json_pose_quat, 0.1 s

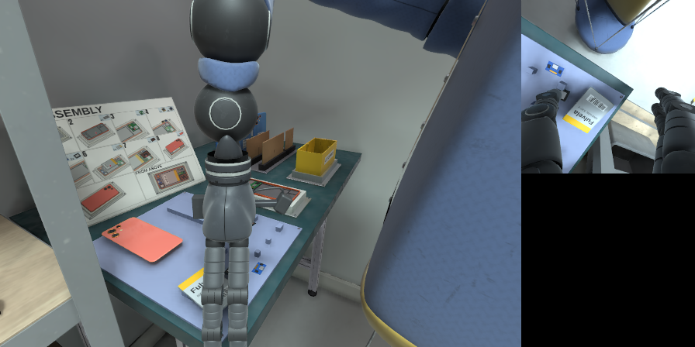R 322 230 50, -8 8 -99, -68 72 12, 152, tips 0 -92 177, 15 90 178, -15 90 178. Camera 96 413 366, 63 -67 -39, -73 -68 1
{"arm": {"position": [0.322, 0.230, 0.050], "rotation": [0.024, 0.369, -0.928, -0.055], "gripper": 0.152, "thumb": [0.000, -0.092, 0.177], "index": [0.015, 0.090, 0.178], "middle": [-0.015, 0.090, 0.178]}}

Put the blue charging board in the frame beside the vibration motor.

{"arm": {"position": [0.330, 0.239, 0.049], "rotation": [0.023, 0.369, -0.928, -0.056], "index": [0.015, 0.090, 0.179]}}
